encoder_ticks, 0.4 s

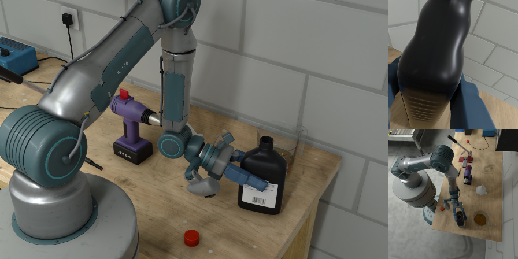R joints 36 58 125 -112 72 4, 279 -451 991, -25 -91 -34, -96 27 0, 62. Torso joints 348. Camera -729 -310 1846, 82 3 -57, 4 -100 1
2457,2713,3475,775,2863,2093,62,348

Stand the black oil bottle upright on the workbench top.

2457,2731,3467,772,2867,2105,47,348
